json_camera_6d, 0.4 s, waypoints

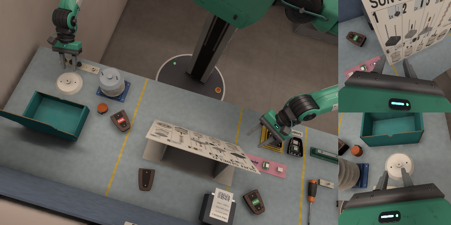R -454 -207 1019, -15 82 55, -99 -15 -4, 38. L 340 104 880, -53 58 62, -62 -76 18, 50. Base. Camera 1030, 11 -32 -94
{"right": {"position": [-0.454, -0.207, 1.019], "rotation": [-0.052, 0.552, -0.832, -0.987, -0.155, -0.041], "gripper": 0.038}, "left": {"position": [0.340, 0.104, 0.880], "rotation": [-0.575, 0.291, -0.764, -0.622, -0.763, 0.177], "gripper": 0.050}, "base": [0.000, 0.000, 0.000]}

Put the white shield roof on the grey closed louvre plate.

{"right": {"position": [-0.469, -0.206, 1.033], "rotation": [-0.048, 0.553, -0.832, -0.988, -0.150, -0.043], "gripper": 0.038}, "left": {"position": [0.340, 0.104, 0.880], "rotation": [-0.574, 0.291, -0.765, -0.622, -0.763, 0.176], "gripper": 0.050}, "base": [0.000, 0.000, 0.000]}
